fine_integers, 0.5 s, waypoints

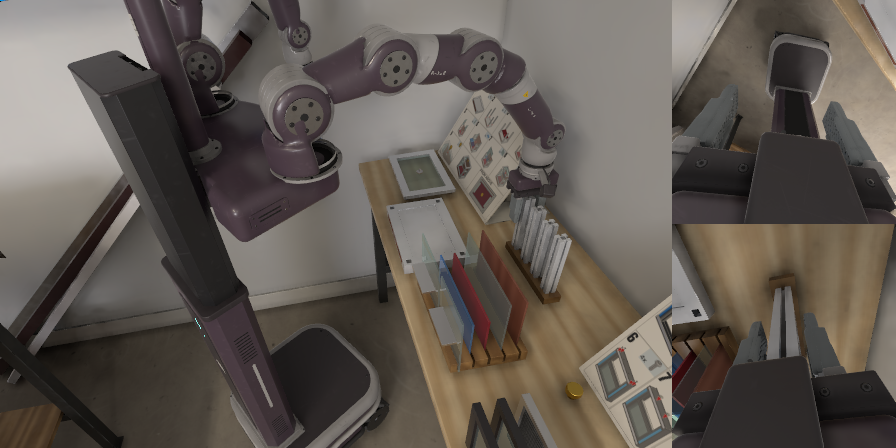R 536 -373 130, 0 0 -100, 84 -54 0, 42. L 289 132 323, 0 0 -100, 0 -100 0, 94. Base. Camera -269 -742 813, 43 64 -64, 76 -63 -12
53554,-37297,12956,-27511,-15092,38,4233,28863,13170,32297,-31398,0,26,9400,0,0,0

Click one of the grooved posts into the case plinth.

53554,-37297,12956,-27482,-15072,73,699,28759,13232,32236,-31399,1,21,9400,-40,-19,2
